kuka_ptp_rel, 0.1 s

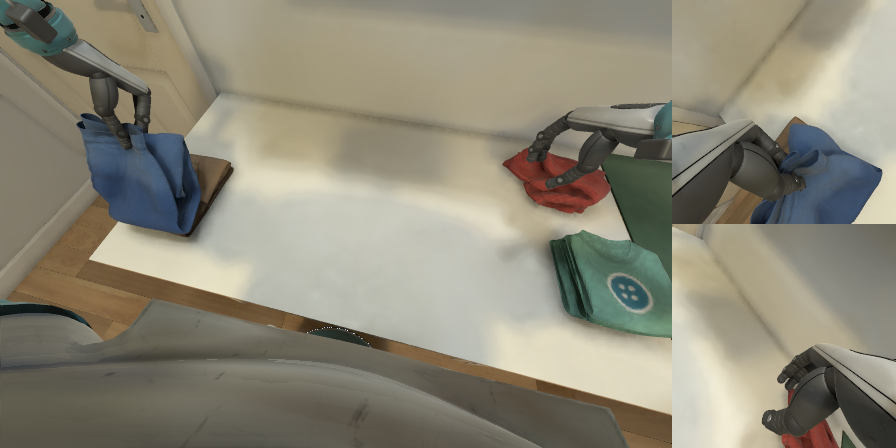R joints 109 73 -88 124 73 -66 40, 509 -280 162, 0 0 -100, 97 26 0, 42, tips 15 19 124, 21 75 126, 4 75 125. L joints 117 81 -91 106 94 -96 14, 419 432 172, -50 10 -86, -84 16 51, 6, tips 21 -29 126, 21 -52 126, 3 -48 126. Torso joints 199. Base. Head 12 62. Camera 179 13 453, 46 10 -88, 21 -98 0

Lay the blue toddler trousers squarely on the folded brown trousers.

R: PTP_REL {A1 0.02, A2 -0.05, A3 0.00, A4 -0.06, A5 0.03, A6 -0.01, A7 -0.02}
R: GRIP(41.7)
L: PTP_REL {A1 -1.02, A2 -1.65, A3 -0.49, A4 -2.09, A5 -0.17, A6 0.26, A7 0.04}
L: GRIP(0.4)
